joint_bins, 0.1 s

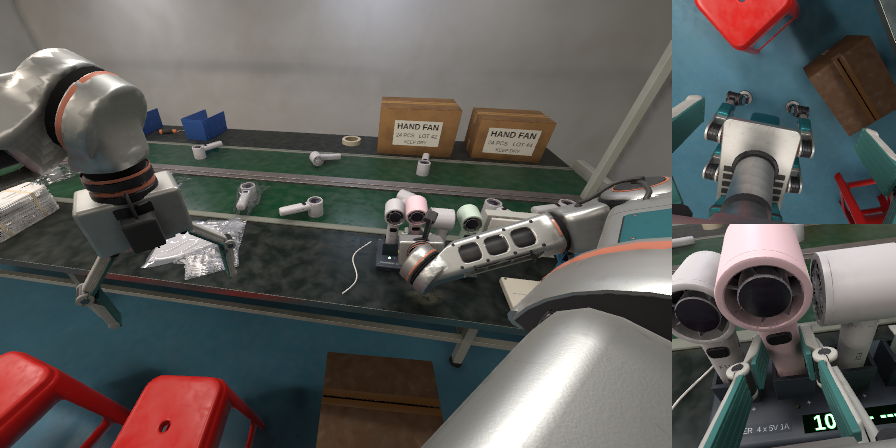R joints 66 79 -99 126 32 -109 -34, 516 -600 114, 63 -69 -37, -71 -70 10, 32. L joints 104 7 -83 89 -123 122 -139, 495 -22 272, 0 0 -100, 0 -100 0, 144. Torso joints 251. Camera 135 -51 603, 66 -47 -59, -58 -81 0

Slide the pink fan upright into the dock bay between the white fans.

129 130 129 127 129 135 125 0 128 128 128 128 128 128 128 255 128
